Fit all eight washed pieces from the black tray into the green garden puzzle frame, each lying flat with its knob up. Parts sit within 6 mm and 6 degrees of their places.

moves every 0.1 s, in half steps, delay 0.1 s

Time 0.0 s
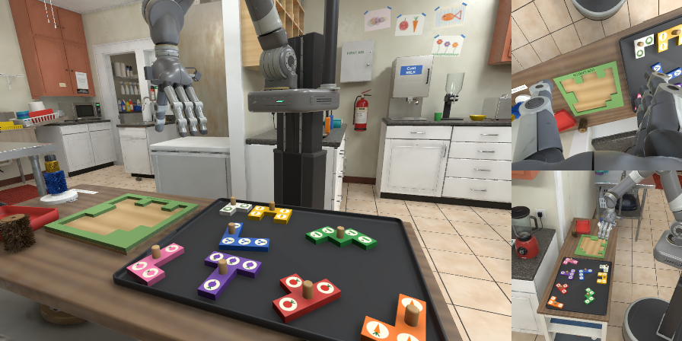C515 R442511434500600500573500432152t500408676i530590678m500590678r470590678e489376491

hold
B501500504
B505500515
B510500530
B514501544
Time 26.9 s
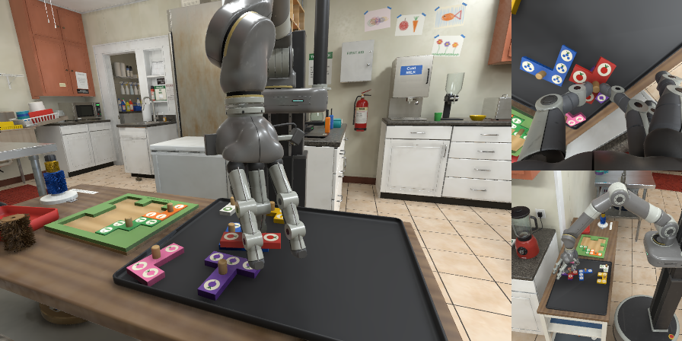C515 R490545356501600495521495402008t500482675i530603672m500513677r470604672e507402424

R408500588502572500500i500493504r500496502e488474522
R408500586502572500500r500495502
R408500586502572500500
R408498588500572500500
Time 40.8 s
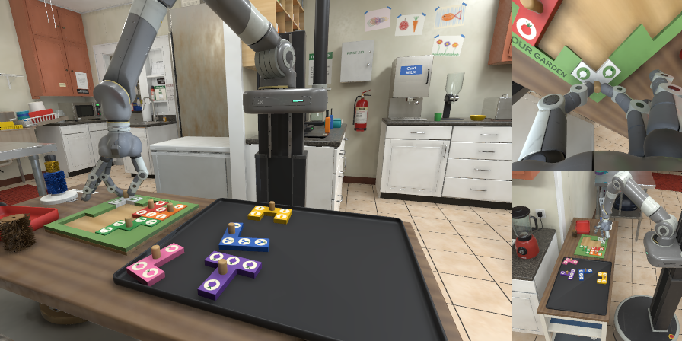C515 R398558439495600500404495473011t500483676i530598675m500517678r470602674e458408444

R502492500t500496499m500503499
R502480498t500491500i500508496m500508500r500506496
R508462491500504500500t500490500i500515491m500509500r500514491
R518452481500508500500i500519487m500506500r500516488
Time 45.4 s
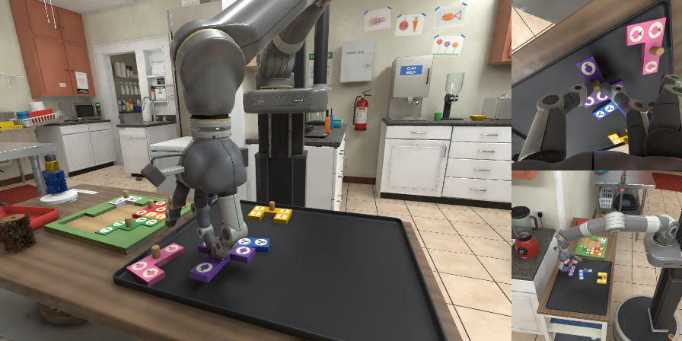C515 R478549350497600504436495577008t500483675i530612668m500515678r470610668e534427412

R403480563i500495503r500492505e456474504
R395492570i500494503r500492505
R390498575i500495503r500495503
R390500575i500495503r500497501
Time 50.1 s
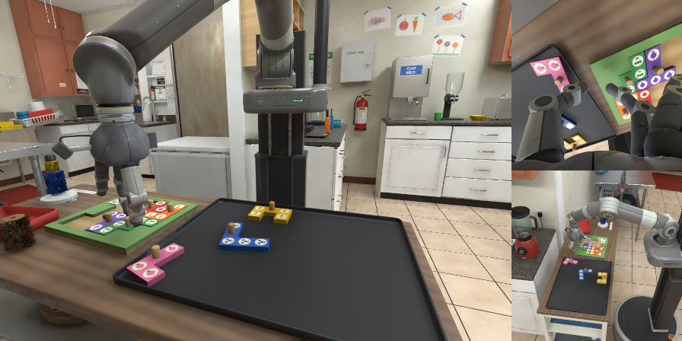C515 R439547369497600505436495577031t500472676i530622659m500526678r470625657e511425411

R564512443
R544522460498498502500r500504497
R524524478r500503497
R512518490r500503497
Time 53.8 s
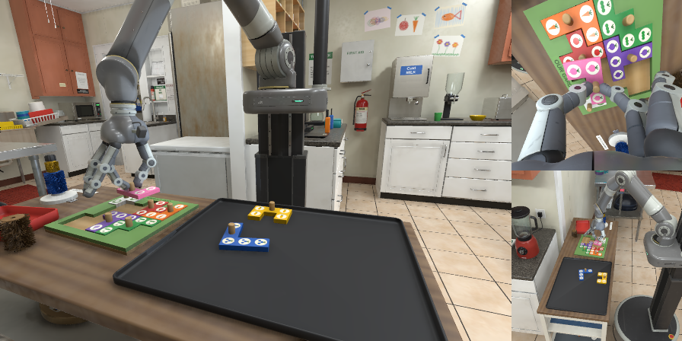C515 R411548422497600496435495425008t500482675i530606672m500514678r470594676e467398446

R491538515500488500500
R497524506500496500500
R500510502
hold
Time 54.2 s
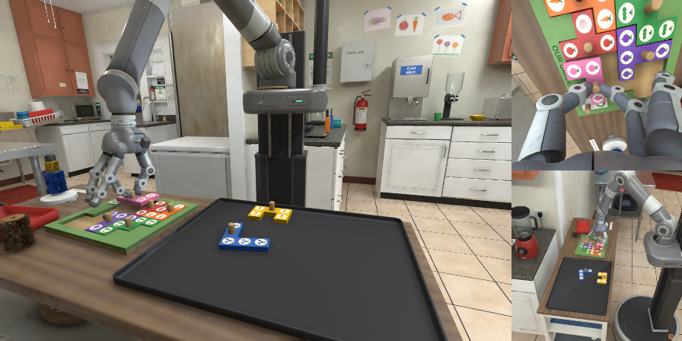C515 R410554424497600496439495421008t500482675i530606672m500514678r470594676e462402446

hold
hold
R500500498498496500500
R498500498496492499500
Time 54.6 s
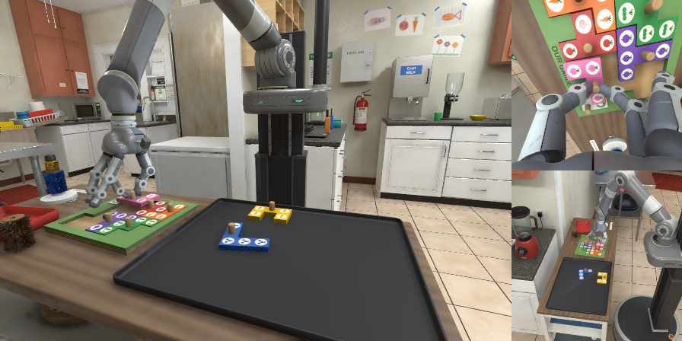C515 R410554424497600496440495420008t500482675i530606672m500514678r470594676e462402447

R498502500
R500506500
R502508498
R500508500
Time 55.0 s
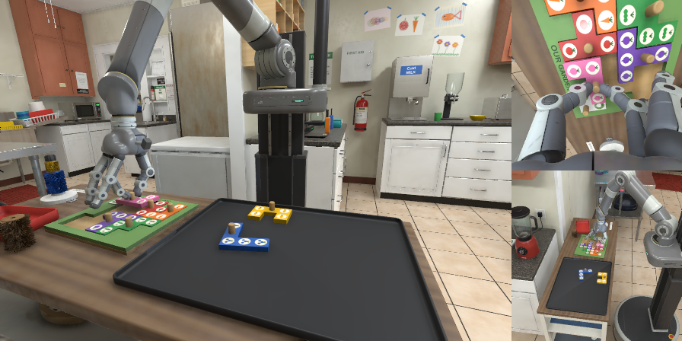C515 R410555424498600495442494419008t500482675i530606672m500514678r470594676e461402448

R500510500
R500512500
R500510500
R500508502
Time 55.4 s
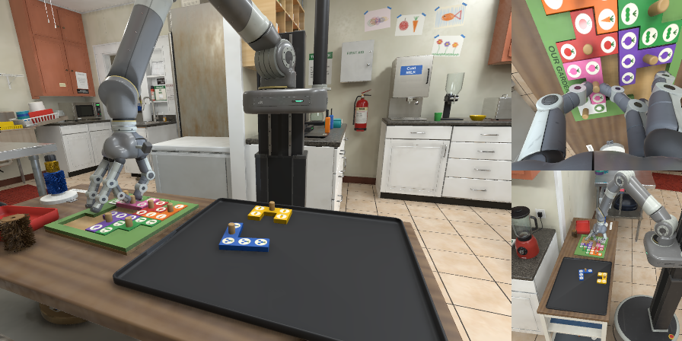C515 R410557423498600495442494419008t500482675i530606672m500514678r470594676e459404447

hold
hold
hold
R500502500t500509497i500501499m500485494
Rt500501500i500501500m500499500
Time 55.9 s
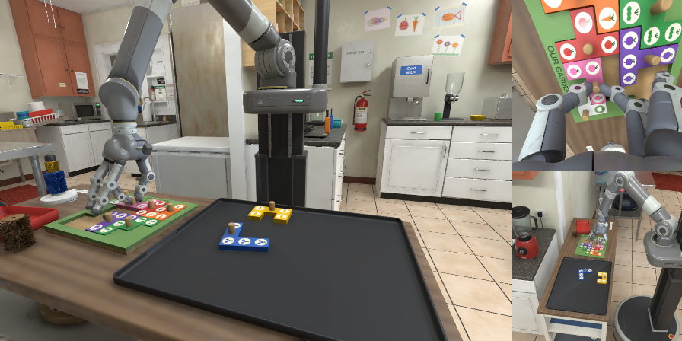C515 R410558424498600495442494419008t500482675i530605672m500514678r470594676e459404447

Rt500499500i500501500m500501500
R502500500t500497500m500503500
R500494500t500496499m500503499
R502484500t500492500i500505497m500509500r500509496
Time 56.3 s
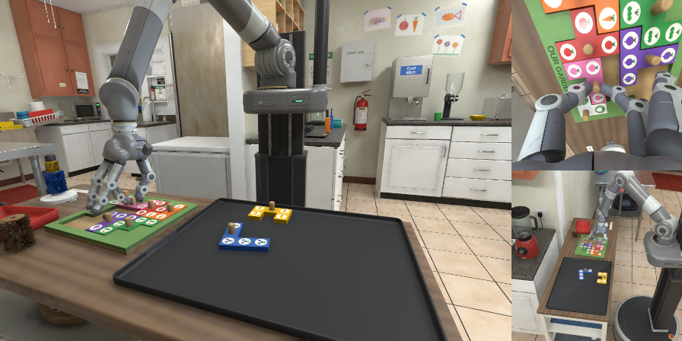C515 R410557424498600495442494419014t500479676i530605672m500517678r470594676e459404447

R509466496500498500500t500491500i500512491m500510500r500519490
R519452487t500494500i500510493r500520489
R541458475500496500500i500509493r500517489
R562474465500492500500i500510492r500512491
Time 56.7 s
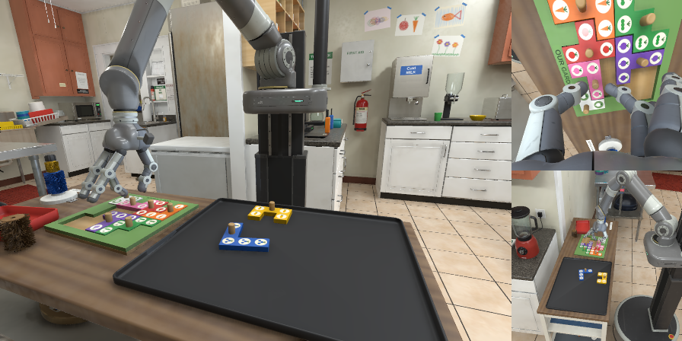C515 R415549421498600494443494418031t500471676i530617664m500526678r470615665e466397448

R580488452502490500500i500506495r500508493
R596496443502490500500i500505496r500505495e564486461
R605500439502490500500i500504496r500504496
R608500437500490500500r500503497
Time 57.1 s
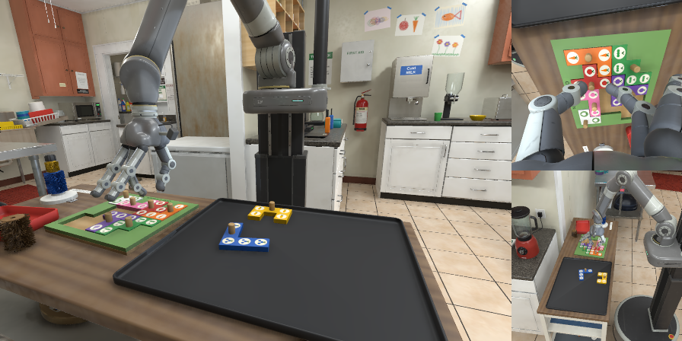C515 R435547409497600495450494414032t500471675i530622659m500527678r470620661e479394441

R608500437500488498500r500503497
R605500439500488500500
R608502437500488500500r500503497
R607500439502490500500r500503497
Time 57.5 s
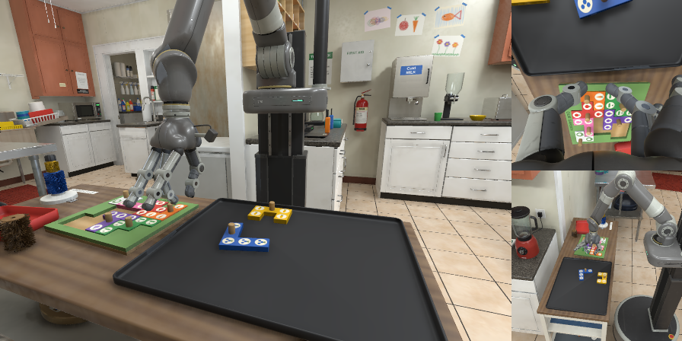C515 R459548395498600495458494410032t500471675i530624657m500527678r470618663e494393435

R601500442502490500500r500503497
R592502446500490500500
R573512457500492498500
R553522469500494498500
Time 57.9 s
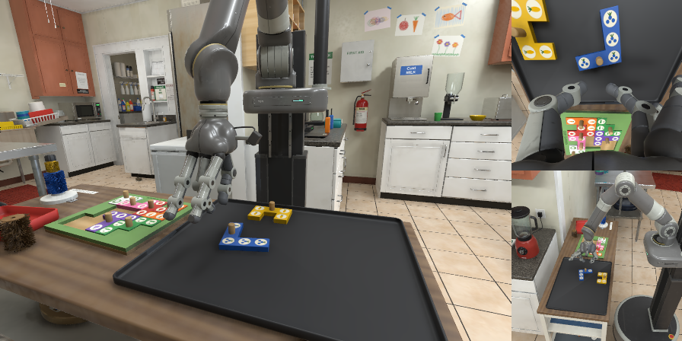C515 R479549384498600496464495407032t500471675i530624657m500527678r470616665e508395430

R530524481r500506495
R514516490498498500500
R504508499
R500502500r500505496
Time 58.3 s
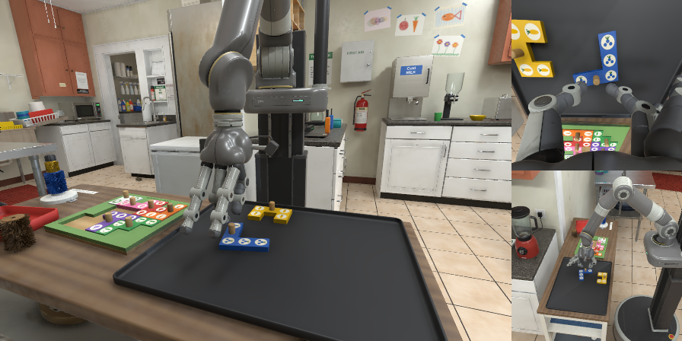C515 R484552381498600495466495406032t500471675i530624657m500527678r470618663e510398427

Rr500505496
Rr500505496
R500502500t500503500m500496500r500504496
R500510500t500504500m500495500
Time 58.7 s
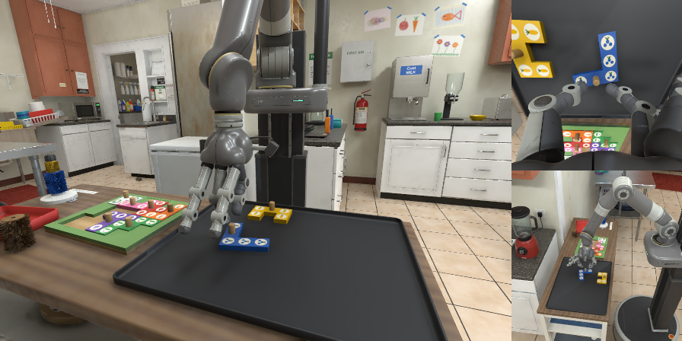C515 R484553381498600495466495406031t500472675i530624657m500526678r470623659e510398427

R500518500m500495500
R500524500t500504500m500495500
R498526500t500504500m500495500
R500518500t500504500m500495500
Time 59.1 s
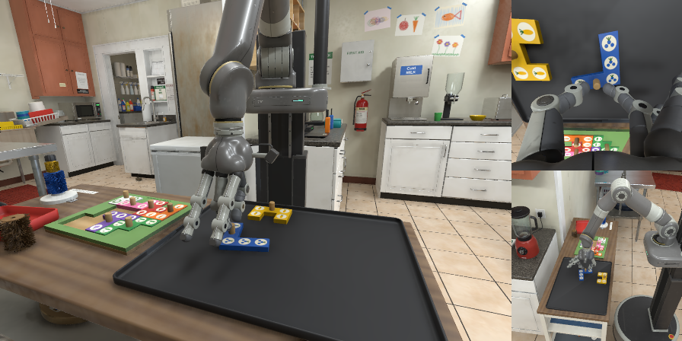C515 R484558381498600495466495406020t500476675i530624657m500520678r470621661e508401424

R502508500t500504500m500495500
Rt500504500m500495500
R500500500t500504501m500495500
Rt500499501m500499500
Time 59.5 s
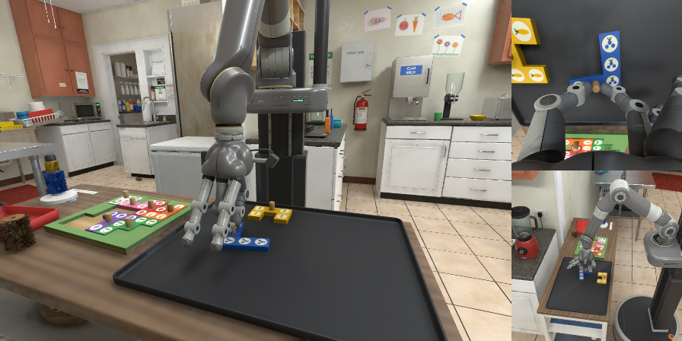C515 R484559381498600495466495406012t500480676i530624657m500515679r470621661e508402424

Rt500506498i500497502m500489496r500502498
Rt500513494i500493506m500479490r500499501
Rt500519491i500492506m500472485r500495504
R500494500t500518492i500492506m500474486r500493505
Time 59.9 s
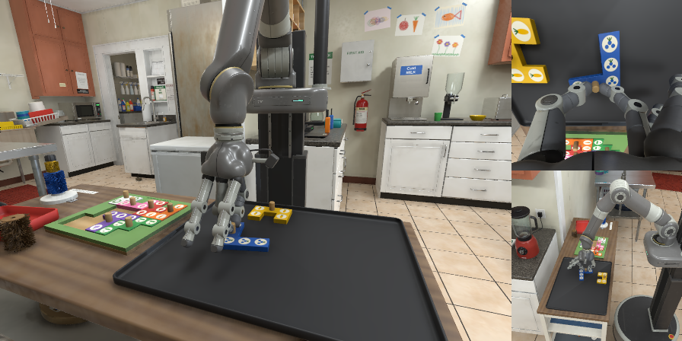C515 R484559381498600495466495406008t500481675i530619662m500513678r470618663e508402424

R498482502500502500500t500518492i500492506m500473486r500492506
R491462504500506500500i500492505r500492505
R482448509500512500500i500492505r500492505
R460448519500528500500i500492505r500493504e509468526
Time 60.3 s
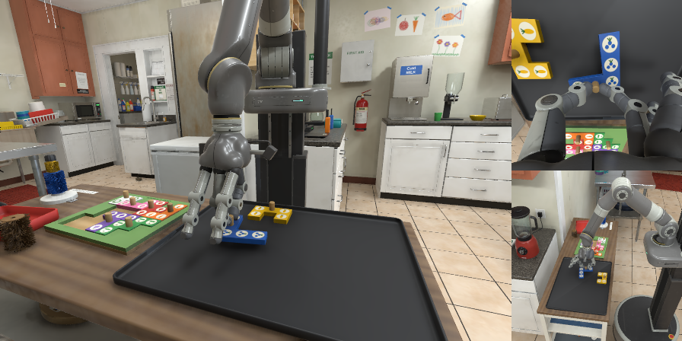C515 R482551382498600495461495408008t500481675i530609668m500513677r470608670e509397428

R439456529500542500500i500493504r500493504
R420474536500556500500i500493504r500493504
R404492543502566500500i500493504r500494503
R395500547502570498500
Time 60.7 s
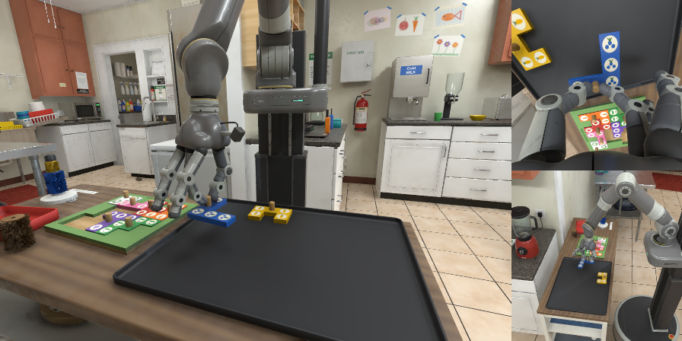C515 R465545390496600497427495432008t500481675i530601673m500513677r470600674e507394431

R395500547500572500500i500494503r500497501
R395500549500572502500r500497501
R395500549500572502500
R395500547500572500500
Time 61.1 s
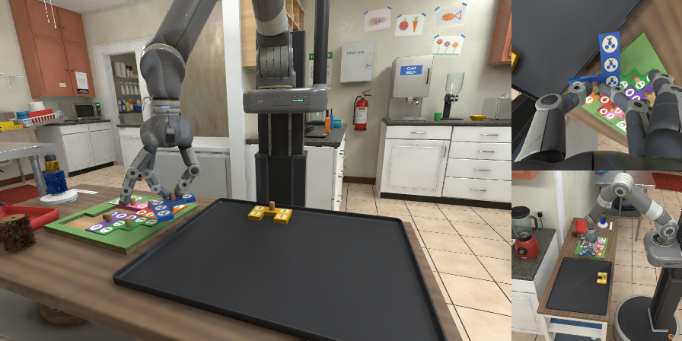C515 R441545400495600499402495481008t500481675i530595676m500513677r470596676e498398429

R393500547500572500500r500498501
R395500547500570502500
R402500545500566502500e463542483
R415504539500558502500e466544483
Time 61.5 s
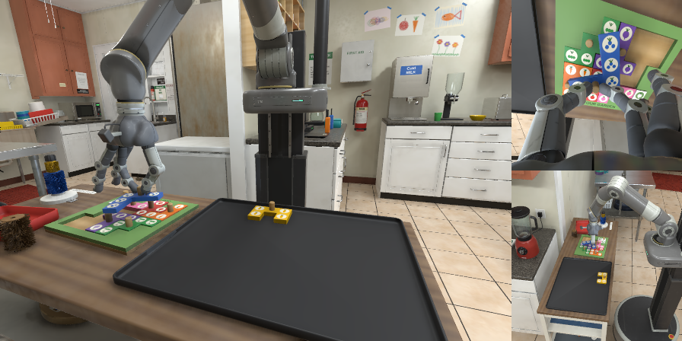C515 R418545411496600502406495535008t500481675i530595676m500513677r470594676e489406425

R431510532500548502500
R455524522500532502500
R475538514500516500500
R489534504500506500500
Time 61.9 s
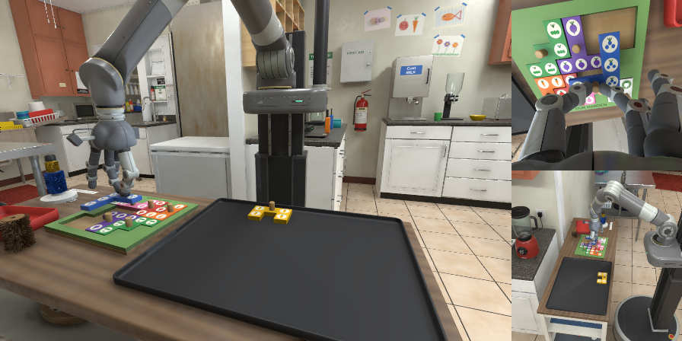C515 R407551416496600503419495559008t500481675i530595676m500513677r470594677e482415423

R496522501
R502510500500500502500
R502502500
hold
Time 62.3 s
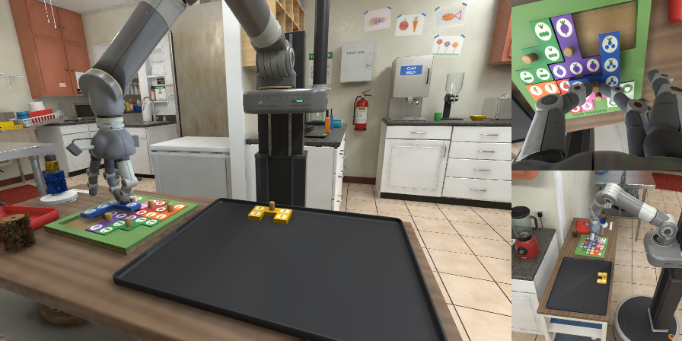C515 R407554416496600503420495559008t500481675i530595676m500513677r470594677e481417422

hold
R500500502502496502500
R498500502501494504500
R498502500
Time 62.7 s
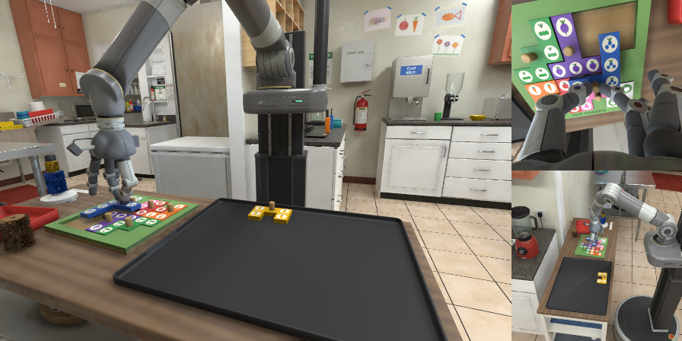C515 R406554416494600503418493557008t500481675i530595676m500513677r470594677e482417422

R500504500500498500500
R500506500
R500506500
R500510500
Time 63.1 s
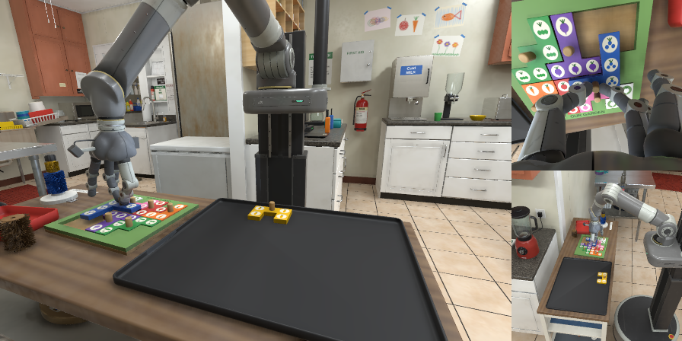C515 R406555416494600503418493557008t500481675i530595676m500513677r470594677e481418422

R500512500
R500512502
R500508502
R500504500
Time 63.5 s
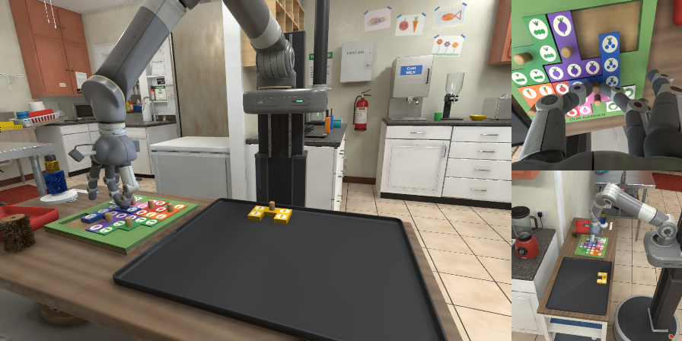C515 R406558416494600503418493557008t500481675i530595676m500513677r470594677e480419421

hold
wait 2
R500500502t500509496m500486494
R500502502t500499500m500499500
Rt500498500m500501500
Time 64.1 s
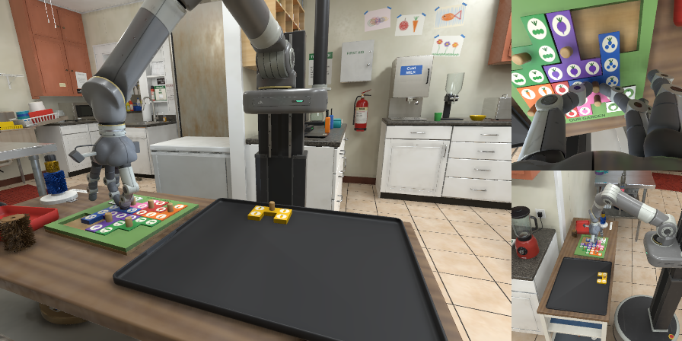C515 R406558416494600503418493557010t500480675i530595676m500513678r470594677e480419421

R500498500t500498500m500503500
R502492500t500497500m500503500
R504482499t500492500i500508496m500510500r500509496
R511466498t500492500i500519490m500510500r500517491
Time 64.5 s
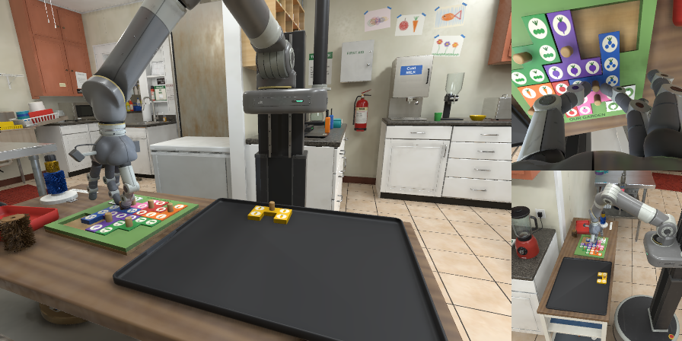C515 R406556416494600503418493557018t500477675i530596675m500518678r470596676e481418422

R523452498t500495500i500520488r500517490
R547458497i500518488m500504500r500516489
R574476496i500512491r500515489
R599490494500498498500i500509493r500512491
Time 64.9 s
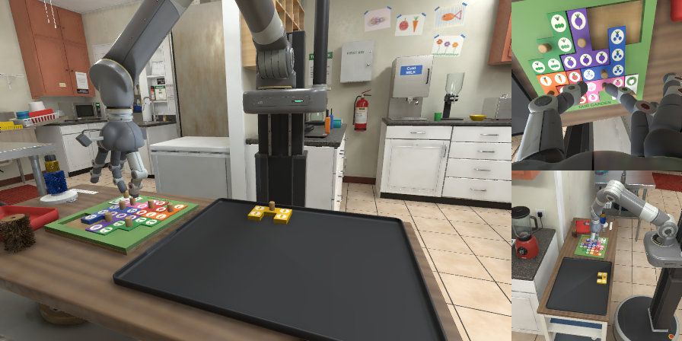C515 R417548416494600503418493557031t500472675i530620661m500526678r470617663e490409423

R615496493
R622500493
R625500493500498498500i500501499r500501499
R625500493e584474508
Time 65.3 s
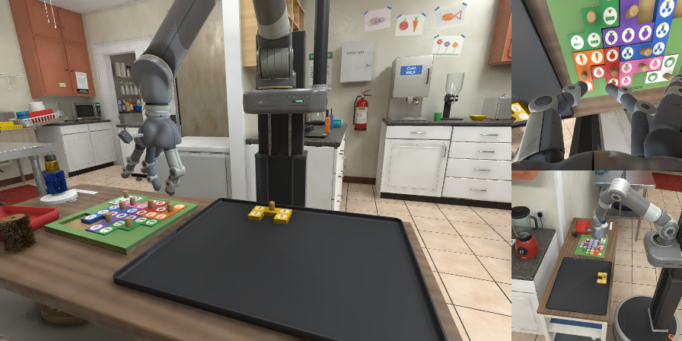C515 R443547414495600502417494556031t500472675i530624658m500526678r470624658e507400426

R625500493500498498500e586478510
R626502491e583478516
R625502493500498498500i500502498r500502498e581480522
R625500493e581482525
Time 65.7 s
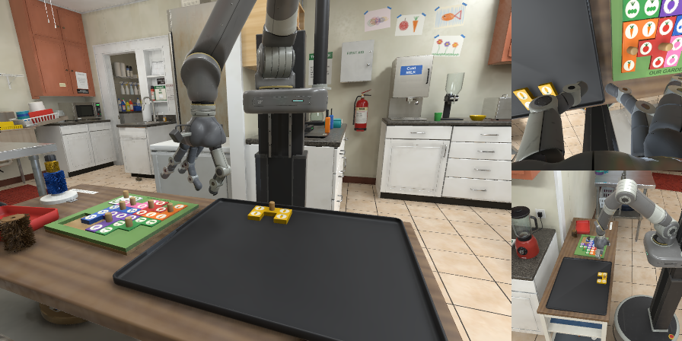C515 R472548413495600502416495555031t500472675i530623659m500526678r470623659e526395429

R623500493e580486527
R618500492500498498500
R609502494
R589512494
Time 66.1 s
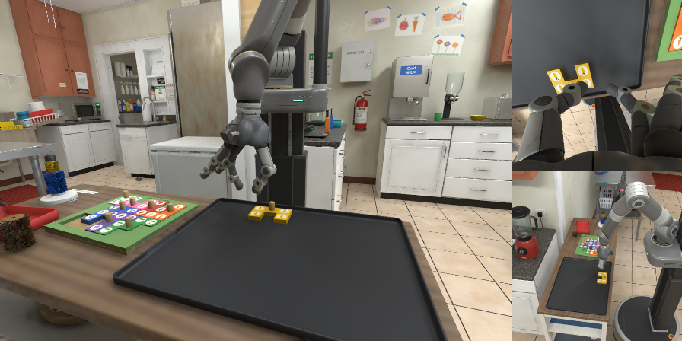C515 R498548411495600502416495554031t500472675i530623659m500526678r470623659e543393436

R564522496500498498500
R535524497
R515518499
R506508501
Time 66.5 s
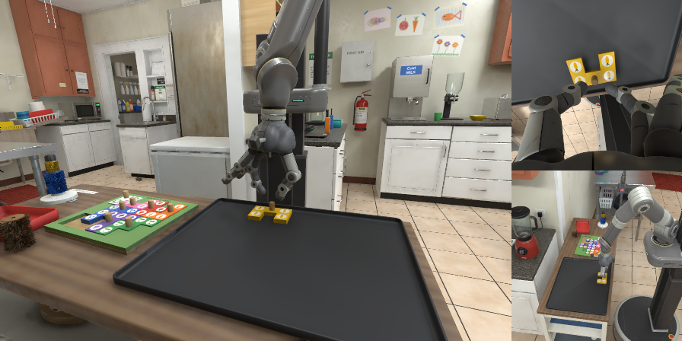C515 R508552411496600503415495553031t500472675i530623659m500526678r470623659e548396435

R502502500500500500500
hold
hold
R498510500t500504500i500502498m500495500r500502498
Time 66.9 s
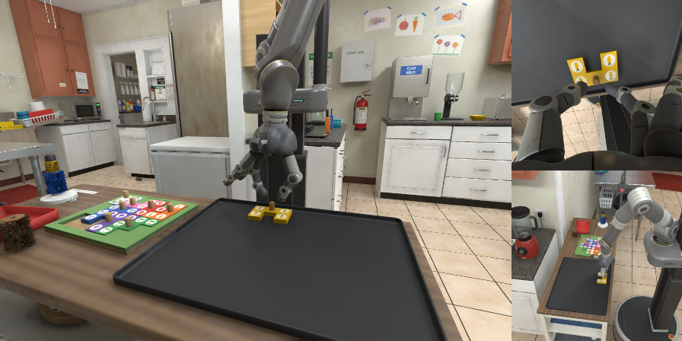C515 R508553411496600503415495553031t500472675i530623659m500526678r470623659e548396435

R500520500
R500524500m500495500
R500524498t500504500m500495500
R500518500t500504500m500495500
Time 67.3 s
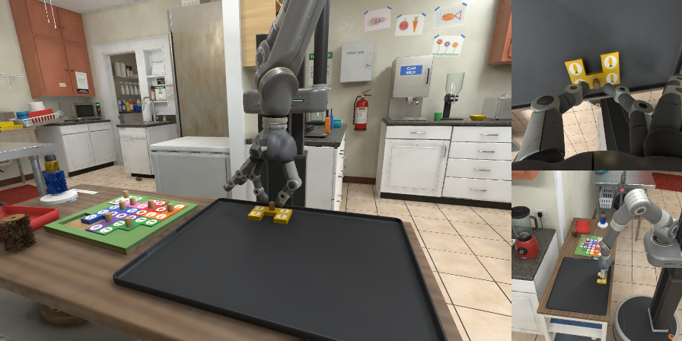C515 R508558411496600503415495553022t500476675i530622660m500521678r470622660e547399431

R500508500t500504500m500495500
R500502500t500504500m500495500
Rt500504500m500495500
Rt500504500m500495500
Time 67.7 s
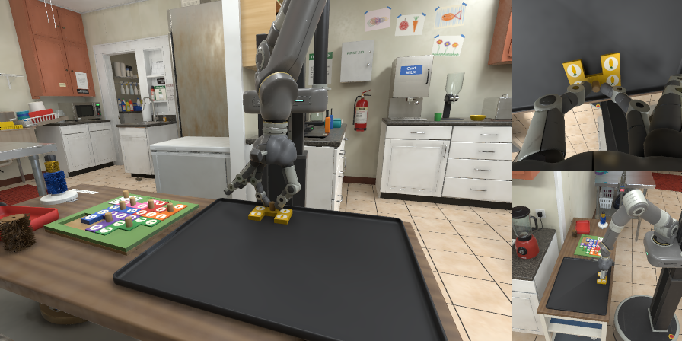C515 R508559411496600503415495553012t500480676i530622660m500515678r470622660e546400430

R500498500t500502499m500494498r500502498
R500492500t500509496i500499500m500484492r500499501
R498484500t500516493i500495504m500474487r500496504
R492464500500494500500t500518492i500493506m500473486r500493506
R482446499500486500500i500494505r500491507
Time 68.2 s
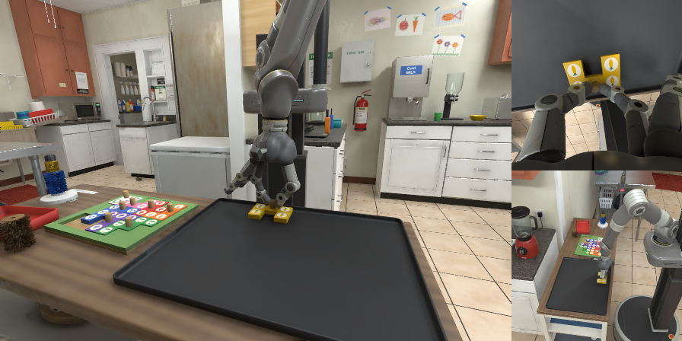C515 R508556411496600503415495552009t500481675i530616665m500513677r470619662e547397434

R462446495500472500500i500495503r500492506
R440458495500456500500i500496503r500494504
R420478491500444500500i500498501
R408492489500434500500i500501499r500497502
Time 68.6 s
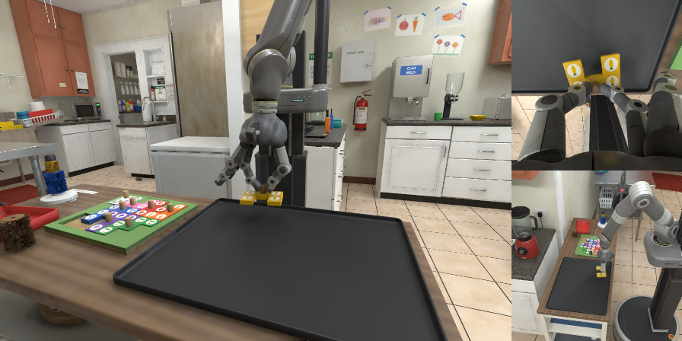C515 R497545409495600501404495528008t500481675i530607671m500513677r470609669e536389437

R402498490502430500500r500495503
R400500489500428500500i500497502r500495503
R400500489500426500500i500495503
R400498489500428500500r500497502
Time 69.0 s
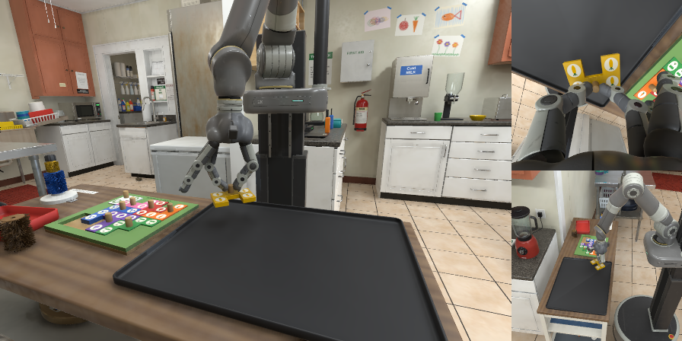C515 R476545407495600499404495474008t500481675i530607671m500513677r470605672e513389435

R400498489500428500500
R400500489500426500500
R400500489498426500500i500498501
R400500489498428500500r500501499
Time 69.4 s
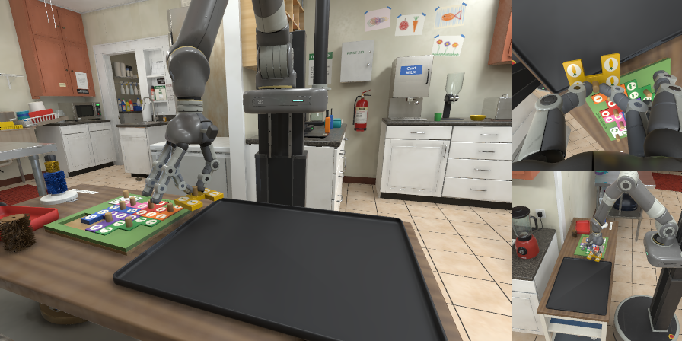C515 R453545404497600497434496425008t500481675i530603673m500513677r470603674e492391438

R398498489500428500500
R401498487500428502500i500498501r500501499e423524518
R400500489498428502500r500498501e425528520
R400500489498426500500
